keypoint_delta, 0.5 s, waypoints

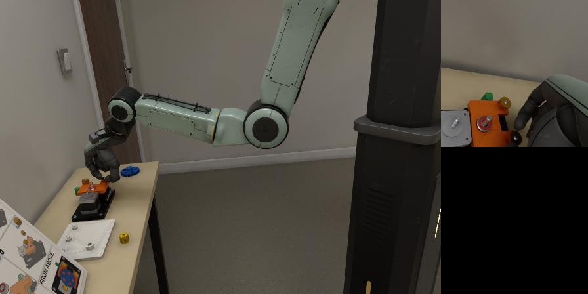R -353 419 859, 0 100 0, -81 0 59, 11, tips 24 35 129, 24 78 131, 8 52 90, -13 49 79. Base. Camera 1313, -2 36 93, 100 6 0

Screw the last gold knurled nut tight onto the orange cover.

R500500502508501506492501494t500500500i500500500m500500500r500500500 B500500500
